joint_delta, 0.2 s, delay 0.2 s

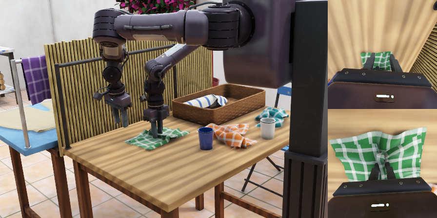R joints 84 1 -126 57 -56 13 -23, 545 -36 14, 0 0 -100, -8 -100 0, 20. L joints 94 28 -115 77 -58 10 43, 576 135 116, 7 -15 -99, 99 -14 9, 42. Torso joints 793. Camera -448 1068 583, 62 -72 -29, -77 -64 -5

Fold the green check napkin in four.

R497500498497502500499494 L500499500498500501499500
